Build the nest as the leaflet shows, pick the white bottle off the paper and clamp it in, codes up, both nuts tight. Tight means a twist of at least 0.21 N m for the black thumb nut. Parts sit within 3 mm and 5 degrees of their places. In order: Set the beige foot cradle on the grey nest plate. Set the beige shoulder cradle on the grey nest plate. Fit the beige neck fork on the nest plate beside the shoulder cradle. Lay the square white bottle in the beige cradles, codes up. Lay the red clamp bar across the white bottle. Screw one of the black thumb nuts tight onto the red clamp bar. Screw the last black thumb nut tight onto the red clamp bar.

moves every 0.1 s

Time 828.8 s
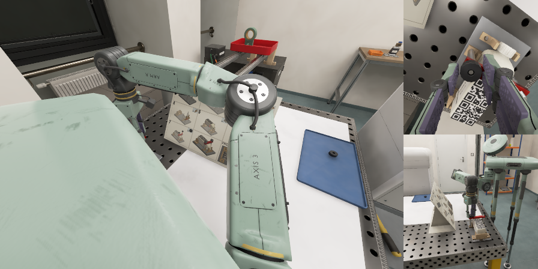C541 R444590361500600500495500400036e527540326 E552541

hold
R500500500500488500500
R500500500500466500500
R500500500500450500500
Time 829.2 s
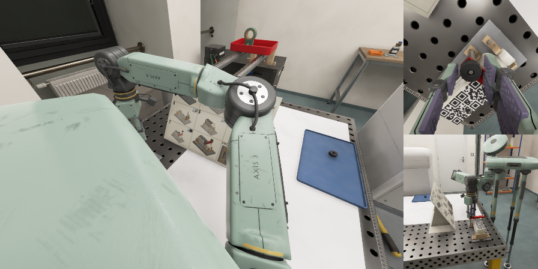C541 R444590361500600500527500404036e527541327 E552541

R500500500500445500500
R500500500500445500500e499515507
R500500500500445500500
R500501500500445500500
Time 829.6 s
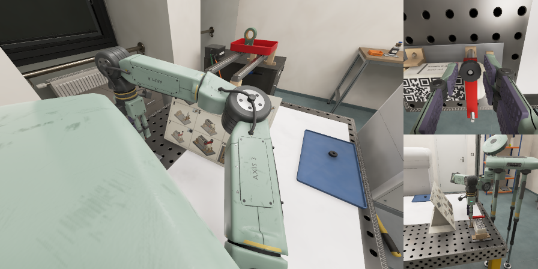C542 R444591361500600500588500452036e527547329 E552541

R500501499500444500500
R500500499500444500500
R500500500501445500500
R500500501501445500500
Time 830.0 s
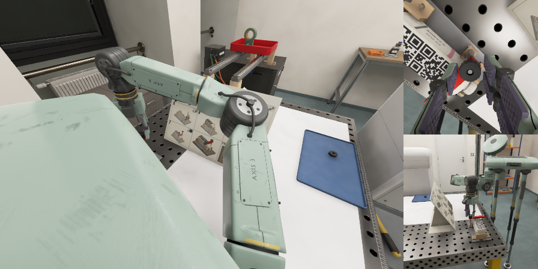C541 R444591361500600500595500531036e527551331 E552541

R500500500500445500500
R500500500500445500500e499499500
R500500500500445500500
R500500500500445500500
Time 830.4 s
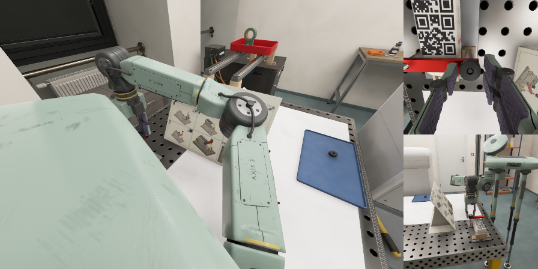C541 R445590361500600500543500590036e527552331 E552541

R499501500500445500500e500497499
R500500500500446500500
R500499500501445500500
R500500500500444500500
